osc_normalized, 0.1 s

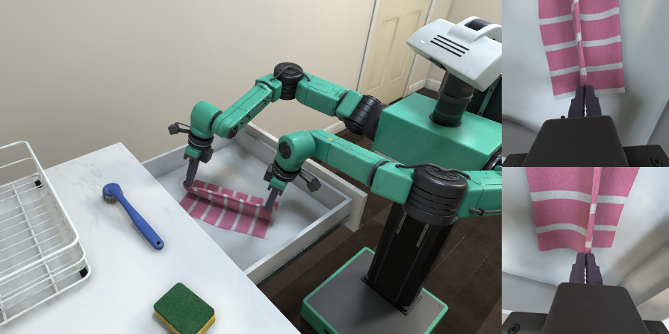R 495 -474 840, 25 -15 -96, 86 48 15, 2. L 377 -248 839, 7 -26 -96, -88 -46 6, 2. Camera 849 239 1500, -50 -61 -62, -77 64 0

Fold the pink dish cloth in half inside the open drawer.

[0.050, 0.027, -0.068, -0.038, -0.048, -0.006, 1.00, 0.056, 0.031, -0.074, 0.022, 0.006, -0.001, 0.88]
